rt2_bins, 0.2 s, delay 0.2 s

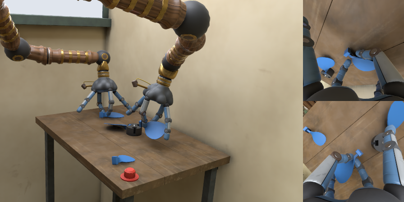R 644 -11 85, -29 10 -95, 95 14 -28, 1, tips 0 -11 177, 124 0 174, 0 9 176, -116 0 177. L 665 363 25, -9 -33 -94, 0 94 -34, 28, tips 0 24 179, 146 0 157, 0 -24 178, -146 0 158. Base. Camera -171 -1041 550, 60 75 -27, 79 -61 7

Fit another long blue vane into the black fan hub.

0 127 149 124 123 148 77 255 128 128 128 128 128 128 128 128 128 128 128 128 128 128 128 128 128 128 212 128 128 128 128 128 128 128 128 128 128 128 128 128 128 128
